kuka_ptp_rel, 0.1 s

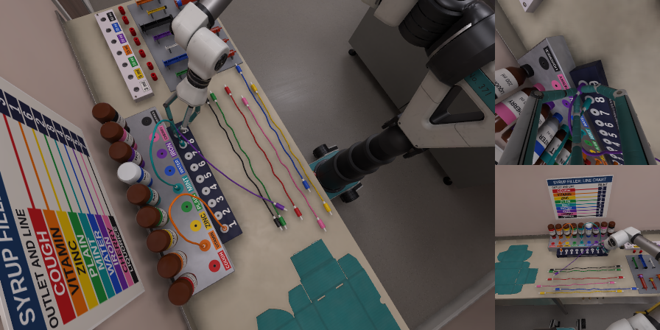R joints 88 72 -98 94 -102 47 79, 640 -376 75, 54 8 -84, -54 79 -27, 6, tips 0 -6 199, 13 7 199, -6 1 199. Torso joints 387. Base. Camera 624 -16 784, -18 -20 -96, -88 48 7

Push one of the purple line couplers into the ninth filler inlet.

PTP_REL {A1 0.19, A2 0.11, A3 0.16, A4 0.10, A5 0.13, A6 0.31, A7 -0.12}
GRIP(25.4)
